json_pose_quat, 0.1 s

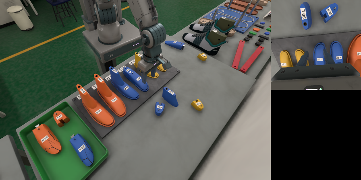R 508 -30 70, -1 -1 -100, 15 -99 0, 51. Base. Camera 830 -324 563, -49 33 -81, 57 82 -1
{"arm": {"position": [0.508, -0.030, 0.070], "rotation": [0.002, 0.997, 0.074, -0.005], "gripper": 0.051}, "base": [0.000, 0.000, 0.000]}

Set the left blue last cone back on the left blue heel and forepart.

{"arm": {"position": [0.557, -0.012, 0.070], "rotation": [0.002, 0.997, 0.073, -0.003]}}
